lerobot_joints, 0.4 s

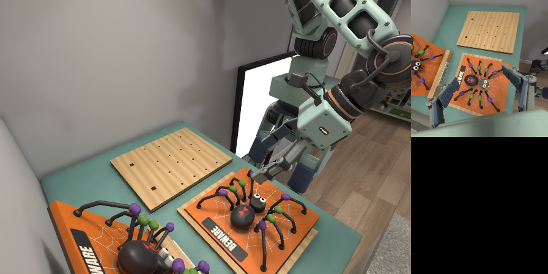R joints -3 51 58 95 -73 88 -41, 511 213 166, 30 -48 -82, -84 -54 0, 118. Torso joints 418. Camera 848 439 486, -50 -66 -57, -80 60 2
{"j1.pos": -3.0, "j2.pos": 51.0, "j3.pos": 57.7, "j4.pos": 94.8, "j5.pos": -72.5, "j6.pos": 87.6, "j7.pos": -40.7, "grip.pos": 86, "t1.pos": 417.8}

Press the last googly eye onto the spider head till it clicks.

{"j1.pos": -6.7, "j2.pos": 46.2, "j3.pos": 55.0, "j4.pos": 104.4, "j5.pos": -83.6, "j6.pos": 88.3, "j7.pos": -42.1, "grip.pos": 100, "t1.pos": 416.5}
